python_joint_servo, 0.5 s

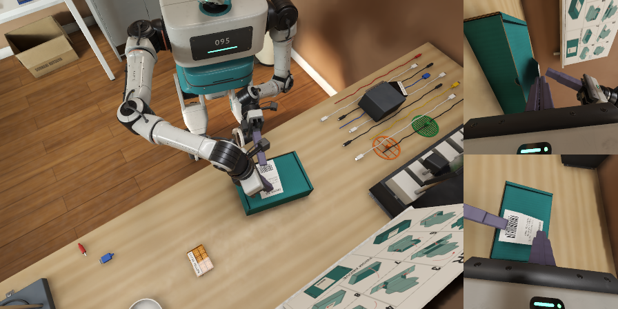R joints 89 14 -76 63 -84 76 -48, 600 28 129, 13 48 -87, 98 6 17, 0. L joints 7 9 -48 127 -46 -64 -43, 507 41 111, 99 -8 -12, 13 1 99, 0. Torso joints 232. Base. Camera 844 -153 929, -43 11 -90, 26 97 0
right.servo_j([1.550, 0.252, -1.321, 1.100, -1.463, 1.320, -0.846])
right.gripper.move(0.000)
left.servo_j([0.130, 0.159, -0.846, 2.212, -0.797, -1.108, -0.744])
left.gripper.move(0.000)
torso.move(0.232)
base.move(0.000, 0.000, 0.000)

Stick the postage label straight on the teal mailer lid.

right.servo_j([1.486, 0.208, -1.355, 1.087, -1.508, 1.241, -0.837])
left.servo_j([0.105, 0.177, -0.846, 2.186, -0.825, -1.070, -0.699])
left.gripper.move(0.014)
